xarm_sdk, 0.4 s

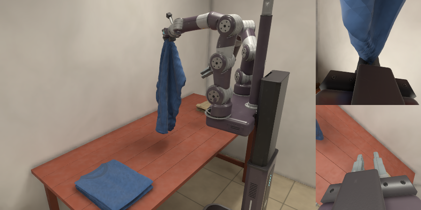R 400 -305 1223, 77 24 -59, 56 -68 47, 28. L 480 44 1521, 76 -55 -34, 58 81 0, 9. Base. Camera -381 1265 1690, 56 -74 -38, -80 -60 -2
right.set_servo_cartesian([400.5, -305.5, 1223.3, 141.4, -41.5, 67.4])
right.set_gripper_position(251)
left.set_servo_cartesian([480.0, 44.4, 1520.6, 179.5, 69.9, 143.9])
left.set_gripper_position(81)
base.move(0.0, 0.0, 0.0)

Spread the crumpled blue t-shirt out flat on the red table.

right.set_servo_cartesian([422.5, -396.6, 1197.1, 141.0, -25.2, 50.8])
left.set_servo_cartesian([480.3, 44.2, 1520.7, 179.4, 69.9, 143.9])
left.set_gripper_position(39)
base.move(0.0, 0.1, 0.0)
